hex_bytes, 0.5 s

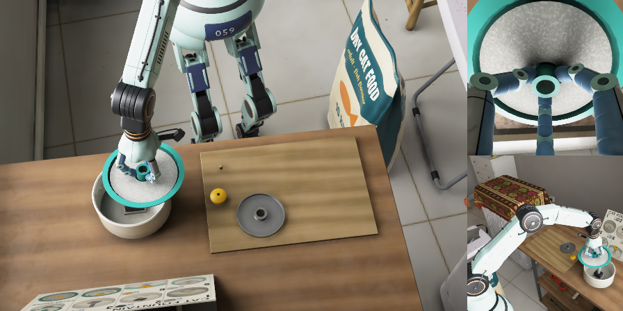R -232 1442 789, -4 99 -10, -31 -11 -95, 26, tips 0 -20 145, 18 11 145, -19 11 145. Base. Camera 1622, -1 87 50, 100 1 0

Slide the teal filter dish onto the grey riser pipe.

6518978BC7E77F67FBECA80080080080080080080F8017F3800800800
